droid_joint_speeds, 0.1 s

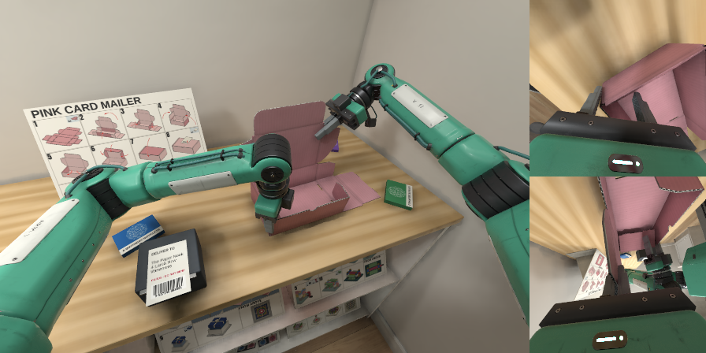R joints 84 26 -65 56 -53 97 -77, 701 -111 183, -34 73 -59, -91 -42 -1, 3. L joints 76 20 -74 113 73 -103 162, 500 6 50, 15 -3 -99, 95 -27 15, 57. Torso joints 548. Base. Camera 140 5 489, 76 5 -64, 7 -100 0

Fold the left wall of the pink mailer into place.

[0.02, -0.01, 0.00, -0.01, 0.01, 0.01, 0.01, 1.00, 0.16, 0.04, -0.13, -0.03, 0.19, 0.14, -0.64, 0.50, -0.012, 0.000, 0.000, 0.00]
